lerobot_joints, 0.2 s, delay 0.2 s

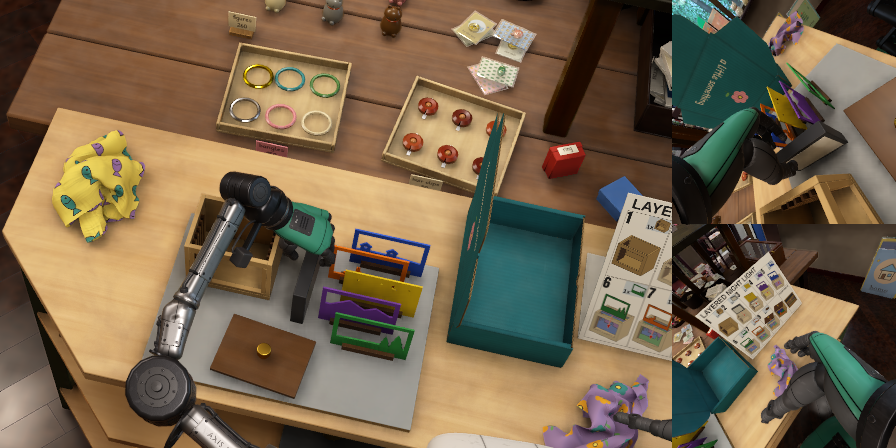R joints 10 115 66 131 -71 84 -43, 418 -142 299, 42 63 -65, 62 -73 -31, 96, tips 15 -12 123, 21 106 124, 4 106 125, -13 107 122, -28 104 102. L joints -24 97 59 83 128 -87 -77, 516 441 121, 19 2 -98, -23 97 -2, 22, tips 15 -21 124, 15 -72 125, 6 -44 75, -9 -40 66, -22 -39 59. Torso joints 105. Base. Camera -384 110 1694, 52 17 -84, 43 -90 9
{"right_j1.pos": 10.4, "right_j2.pos": 115.5, "right_j3.pos": 66.2, "right_j4.pos": 131.2, "right_j5.pos": -70.5, "right_j6.pos": 84.1, "right_j7.pos": -42.9, "right_grip.pos": 100, "right_thumb_x.pos": 14.9, "right_thumb_y.pos": -12.0, "right_thumb_z.pos": 123.1, "right_index_x.pos": 21.1, "right_index_y.pos": 105.6, "right_index_z.pos": 124.2, "right_middle_x.pos": 3.9, "right_middle_y.pos": 106.3, "right_middle_z.pos": 125.3, "right_ring_x.pos": -12.6, "right_ring_y.pos": 106.7, "right_ring_z.pos": 121.6, "right_little_x.pos": -28.1, "right_little_y.pos": 104.4, "right_little_z.pos": 102.2, "left_j1.pos": -23.9, "left_j2.pos": 97.5, "left_j3.pos": 59.1, "left_j4.pos": 82.8, "left_j5.pos": 128.4, "left_j6.pos": -87.0, "left_j7.pos": -77.1, "left_grip.pos": 22, "left_thumb_x.pos": 15.1, "left_thumb_y.pos": -21.4, "left_thumb_z.pos": 124.4, "left_index_x.pos": 15.2, "left_index_y.pos": -72.3, "left_index_z.pos": 125.3, "left_middle_x.pos": 6.1, "left_middle_y.pos": -43.7, "left_middle_z.pos": 74.5, "left_ring_x.pos": -9.5, "left_ring_y.pos": -39.8, "left_ring_z.pos": 65.6, "left_little_x.pos": -21.5, "left_little_y.pos": -39.2, "left_little_z.pos": 59.4, "t1.pos": 105.3, "forward.pos": 0.0, "left.pos": 0.0, "turn_left.pos": 0.0}

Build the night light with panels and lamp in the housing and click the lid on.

{"right_j1.pos": 10.4, "right_j2.pos": 115.5, "right_j3.pos": 66.1, "right_j4.pos": 131.2, "right_j5.pos": -70.6, "right_j6.pos": 84.1, "right_j7.pos": -42.9, "right_grip.pos": 100, "right_thumb_x.pos": 14.9, "right_thumb_y.pos": -12.0, "right_thumb_z.pos": 123.1, "right_index_x.pos": 21.1, "right_index_y.pos": 105.6, "right_index_z.pos": 124.2, "right_middle_x.pos": 3.9, "right_middle_y.pos": 106.3, "right_middle_z.pos": 125.3, "right_ring_x.pos": -12.6, "right_ring_y.pos": 106.7, "right_ring_z.pos": 121.6, "right_little_x.pos": -28.1, "right_little_y.pos": 104.3, "right_little_z.pos": 102.2, "left_j1.pos": -23.1, "left_j2.pos": 92.3, "left_j3.pos": 59.0, "left_j4.pos": 88.5, "left_j5.pos": 125.3, "left_j6.pos": -83.7, "left_j7.pos": -78.2, "left_grip.pos": 22, "left_thumb_x.pos": 14.8, "left_thumb_y.pos": -21.4, "left_thumb_z.pos": 124.5, "left_index_x.pos": 15.0, "left_index_y.pos": -72.5, "left_index_z.pos": 125.3, "left_middle_x.pos": 6.0, "left_middle_y.pos": -43.8, "left_middle_z.pos": 74.9, "left_ring_x.pos": -9.5, "left_ring_y.pos": -39.8, "left_ring_z.pos": 65.4, "left_little_x.pos": -21.6, "left_little_y.pos": -38.7, "left_little_z.pos": 59.5, "t1.pos": 105.3, "forward.pos": 0.1, "left.pos": -0.1, "turn_left.pos": 0.0}
